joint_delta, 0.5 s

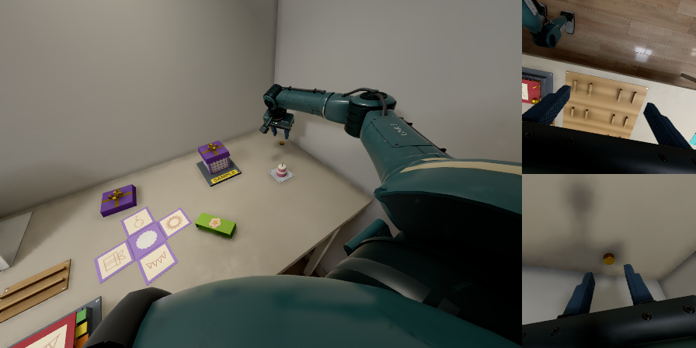R joints 86 46 -96 57 68 -75 75, 616 -480 62, 20 -37 -91, 86 51 -1, 45. L joints 109 14 73 110 69 95 53, 164 571 236, 0 0 -100, 0 100 0, 110. Torso joints 361. Base. Head -33 44. Camera 98 -44 469, 61 -39 -70, -54 -84 0

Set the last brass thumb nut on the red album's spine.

R456461500402509560461492 L499500502501502499500500 T501 B500500500
